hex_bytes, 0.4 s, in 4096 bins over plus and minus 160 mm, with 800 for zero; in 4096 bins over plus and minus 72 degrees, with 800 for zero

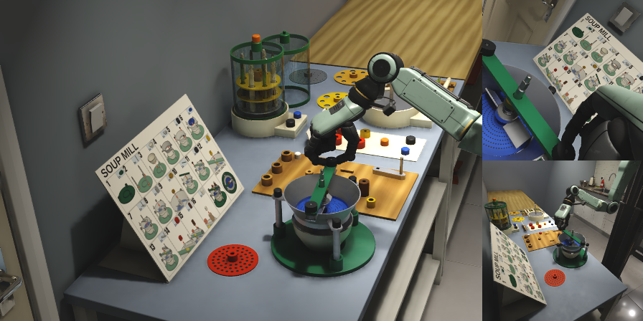R 160 895 1546, -3 100 -1, -100 -3 -7, 9, tips 21 36 129, 24 75 130, 8 53 78, -13 49 70. Base. Camera 1059, -3 49 87, 100 6 0

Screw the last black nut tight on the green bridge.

7FA7F58007FE7EB91FFFF80080080080080080080080C7F37FF81D7E1800800800
